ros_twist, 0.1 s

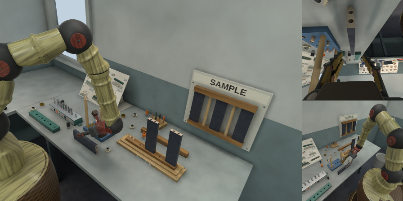R 436 -26 104, 15 81 -57, -98 18 0, 70. Base. Camera -218 -688 812, 80 35 -48, 44 -89 9

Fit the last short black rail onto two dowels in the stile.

twist: {linear: {x: -0.008, y: 0.003, z: -0.124}, angular: {x: 0.00, y: 0.00, z: 0.00}}
gripper: {position: 0.070}
cmd_vel: {linear: {x: 0.000, y: 0.000}, angular: {z: 0.00}}
